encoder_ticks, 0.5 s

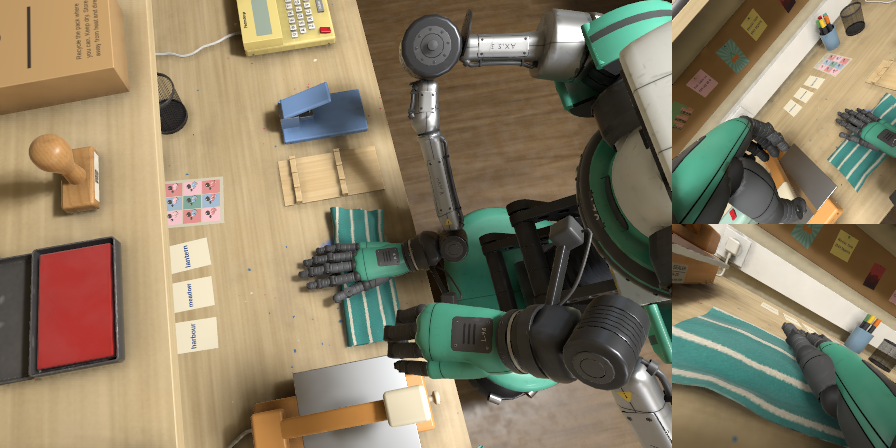R joints 108 18 -124 113 8 -84 132, 555 19 716, 51 13 -85, 86 -12 49, 29, tips 57 104 75, 26 141 100, 5 153 102, -18 145 97, -40 123 85. L joints 136 62 -80 120 94 -86 43, 481 163 1045, 1 0 -100, -96 29 -1, 60, tips 15 -10 124, 21 -84 125, 4 -84 125, -12 -85 122, -27 -87 110. Torso joints 119. Base. Camera 613 224 1651, -5 -34 -94, -99 15 0
3274,2249,635,3330,2144,1093,3553,29,57,104,75,26,141,100,5,153,102,-18,145,97,-40,123,85,3591,2758,1138,3408,3116,1072,2538,60,15,-10,124,21,-84,125,4,-84,125,-12,-85,122,-27,-87,110,119,0,0,2048

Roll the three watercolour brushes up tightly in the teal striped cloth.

3291,2242,641,3205,2166,1215,3529,29,54,103,75,27,143,96,5,153,102,-17,145,97,-40,122,85,3594,2756,1140,3405,3118,1069,2537,60,15,-9,124,21,-85,125,4,-84,125,-12,-85,122,-27,-87,110,117,0,0,2048
